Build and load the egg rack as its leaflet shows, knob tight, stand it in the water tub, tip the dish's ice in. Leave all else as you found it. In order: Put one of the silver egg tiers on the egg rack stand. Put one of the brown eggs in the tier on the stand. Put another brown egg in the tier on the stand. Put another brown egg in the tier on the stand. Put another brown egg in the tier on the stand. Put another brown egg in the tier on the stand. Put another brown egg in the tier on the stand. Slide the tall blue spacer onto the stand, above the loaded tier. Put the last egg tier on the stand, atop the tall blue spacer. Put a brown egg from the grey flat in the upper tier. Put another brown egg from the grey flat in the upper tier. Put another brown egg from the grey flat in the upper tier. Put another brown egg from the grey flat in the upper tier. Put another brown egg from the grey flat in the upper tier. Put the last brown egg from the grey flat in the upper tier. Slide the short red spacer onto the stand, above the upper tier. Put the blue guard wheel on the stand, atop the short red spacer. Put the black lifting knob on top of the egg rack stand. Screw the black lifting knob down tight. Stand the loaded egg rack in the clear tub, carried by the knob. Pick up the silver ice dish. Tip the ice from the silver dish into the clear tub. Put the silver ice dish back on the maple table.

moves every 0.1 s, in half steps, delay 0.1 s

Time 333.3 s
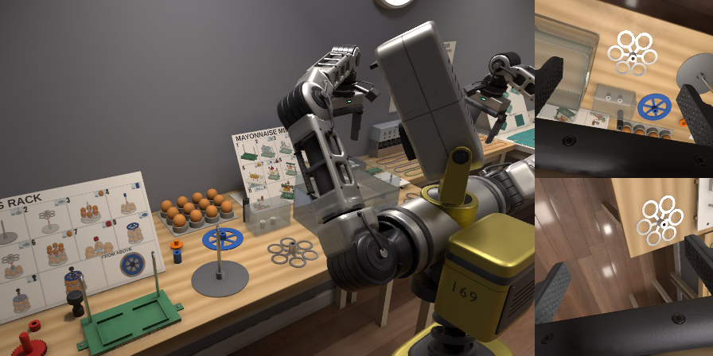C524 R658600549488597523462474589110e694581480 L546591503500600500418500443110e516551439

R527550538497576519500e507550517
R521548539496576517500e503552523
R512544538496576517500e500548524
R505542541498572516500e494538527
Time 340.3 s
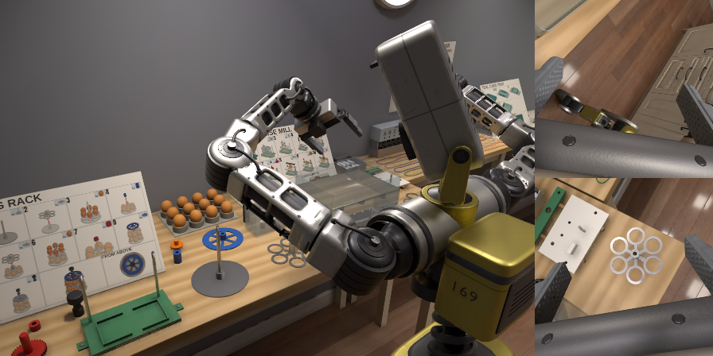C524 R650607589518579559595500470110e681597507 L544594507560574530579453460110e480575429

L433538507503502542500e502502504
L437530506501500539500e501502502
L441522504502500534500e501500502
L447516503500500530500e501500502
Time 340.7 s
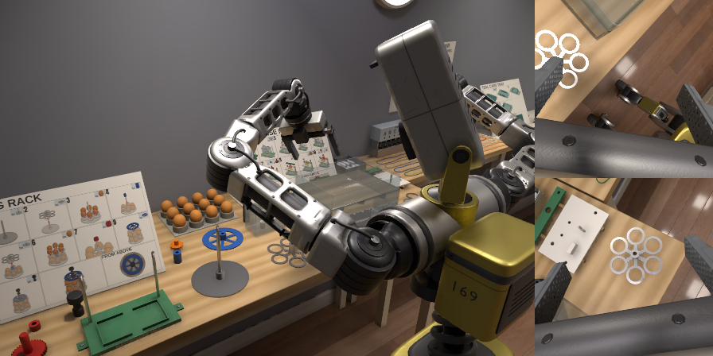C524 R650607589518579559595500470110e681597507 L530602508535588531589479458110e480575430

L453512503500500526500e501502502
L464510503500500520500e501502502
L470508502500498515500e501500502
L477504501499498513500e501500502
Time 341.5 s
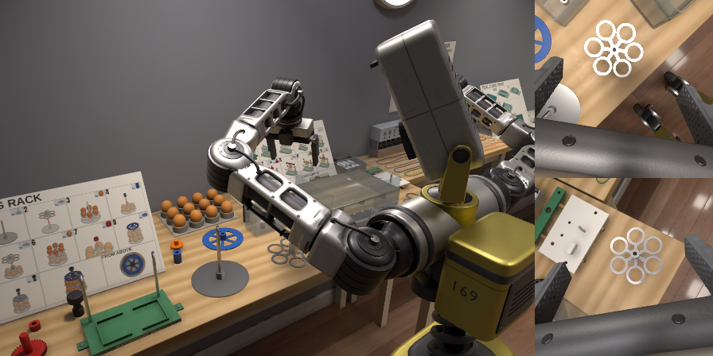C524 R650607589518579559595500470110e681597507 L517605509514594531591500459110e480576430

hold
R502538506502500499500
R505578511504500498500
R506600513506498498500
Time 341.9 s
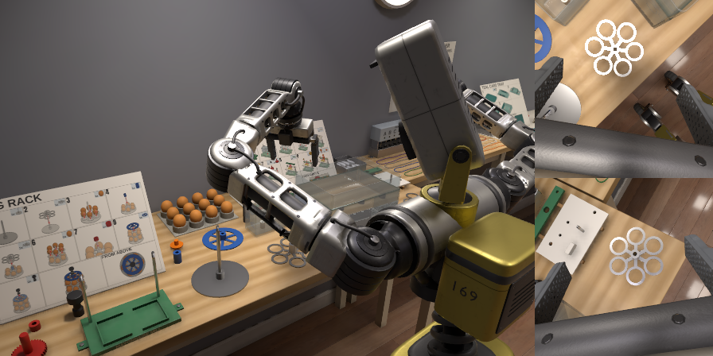C524 R651616590519578560595500470110e683599505 L517605509514594531591500459110e480576430

R504606514508498499460
R504608514508498499460
R504608514506498499460
R506608513506500498478 L500500500
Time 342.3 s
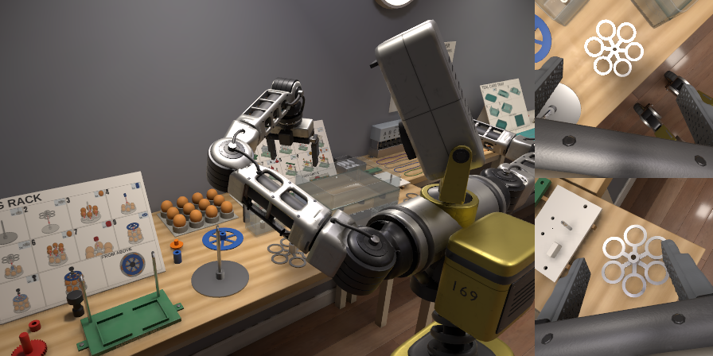C524 R651639593519574564596500471056e686603502 L517605509514594531591500459110e480576430

R504608514506500498500
R504608514506498499500
R505606511506498499500
R504590509506498498500
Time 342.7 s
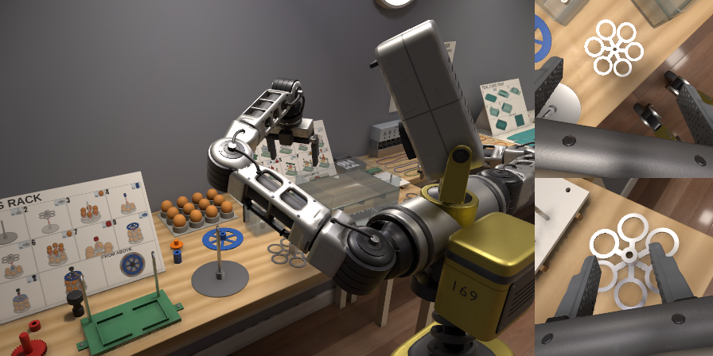C524 R653663596520571567596500472048e684604504 L517605509514594531591500459110e480576430

R501568508506498498500
R500538504
hold
hold
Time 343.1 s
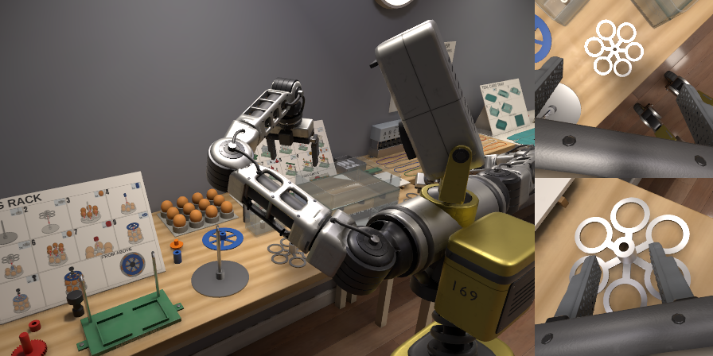C524 R653673597520569569596500473048e682606506 L517605509514594531591500459110e480576430

hold
hold
R505526517
R510552533e471506530
R509552531
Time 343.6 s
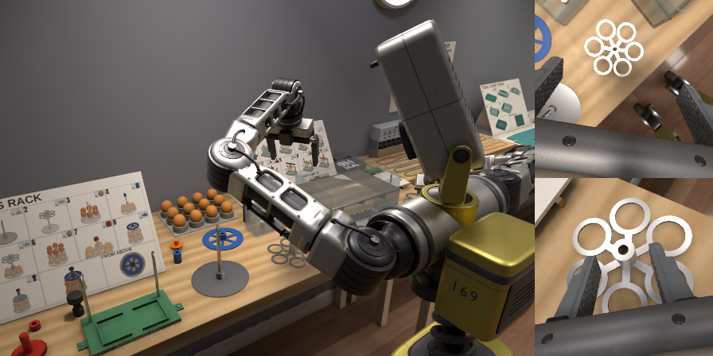C524 R654678601520570569596500473048e679607510 L517605509514594531591500459110e480576430

R506532524
R504518509
hold
hold
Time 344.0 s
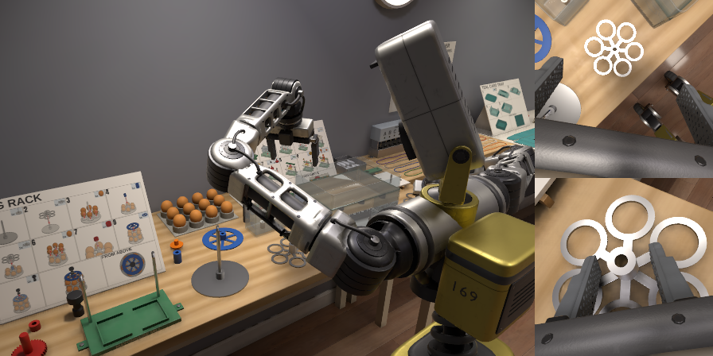C524 R655683604520569569596500473048e675608512 L517605509514594531591500459110e480576430

R500500500500500500460
R500500500500500500460
R500500500500500500463
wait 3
R499464498 L486512469500498500500
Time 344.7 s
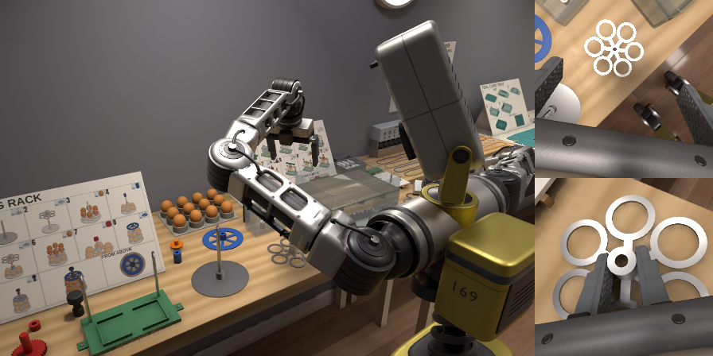C524 R654683604520569569596500473023e675608512 L517605509514594531591500459110e480576430

R496426495500498500500 L471526438500496500500
R479404481500492500500 L461532419500494500500
R462404467500486500500 L458536414500492500460
R452410460500482500500 L458538414500492500460
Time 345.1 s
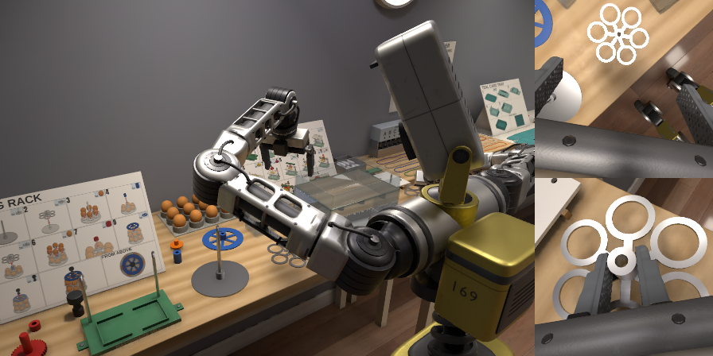C524 R651667601517570570597500477023e682605506 L511611496513594532593500462108e470581415

R449414457500480500500 L458536414500494500460
R446416456500480500500 L460536413498494501478
R446416456500480500500 L460536413498494501500
R443416455500480500500 L458538414498494501500
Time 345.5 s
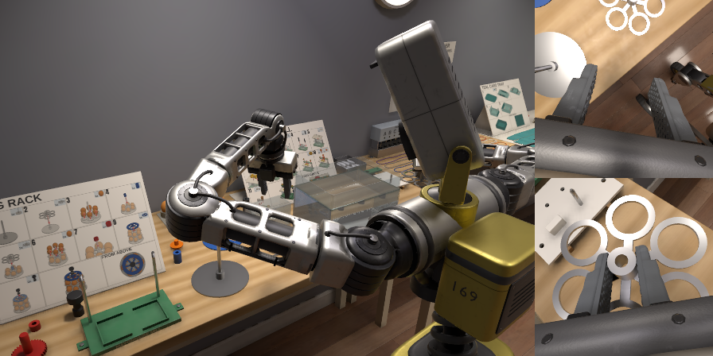C524 R640649591507570571600500491023e687604500 L502619477511594533595500467048e464588394

R440418452501480502500 L457538412498494501500e499530392
R432428449500478500500 L457538412499492498500
R422442446500478500500 L458536414499492498500
R413462444500478500500 L458536414498494501500
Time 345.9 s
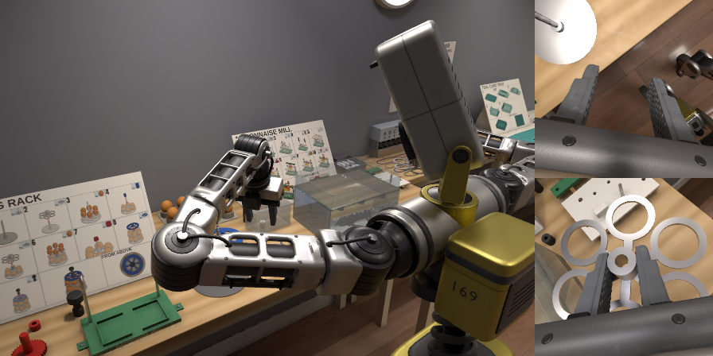C524 R627632580495570572600500507023e687603500 L493627457510594534596500473048e466595370

R406478445500478500500 L460536417498494501500
R404492446500480500500 L467530429500494500500
R404502444500480500500 L474522446500496500500
R402506444500480500500e461486536 L485512471
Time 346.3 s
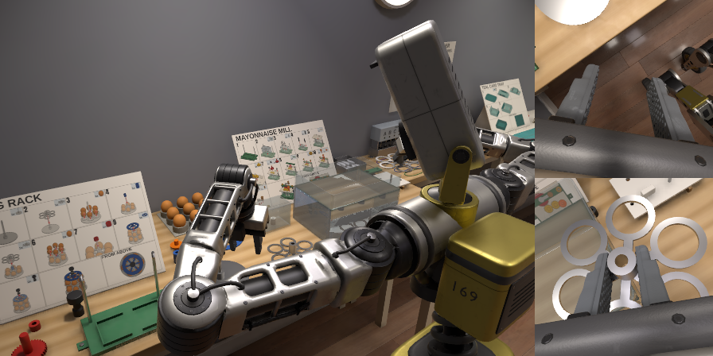C524 R606628568484570570597500522023e681601507 L485634441508594534597500477048e474602351

R403506446500480500500e453480542 L496504491
R403504446501480502500
R404508444500478500500
R404506444500478500500
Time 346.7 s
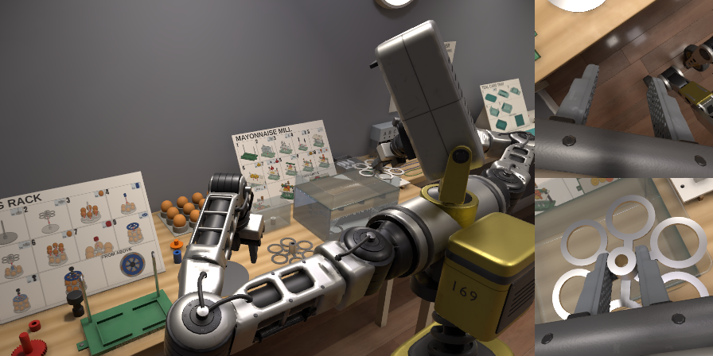C524 R585630556473569567593500537023e670598517 L484635438508594534597500477048e475602350

R403504442500480500500
R403504442500480500500e421486539
R404506444500480500500e414484533
R404506444501480502500e416486528
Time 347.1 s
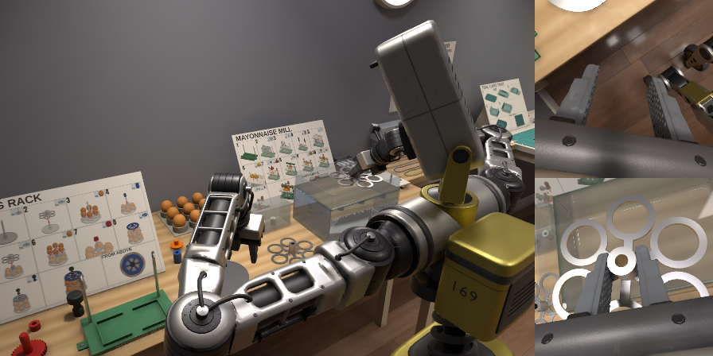C524 R564631543464569562586499551023e652595525 L484635438508594534597500477048e475602350

R405506443501480502500e411490521
R405504443500480500500e409492516
R405504443500480500500e408492509
R405504443500480500500
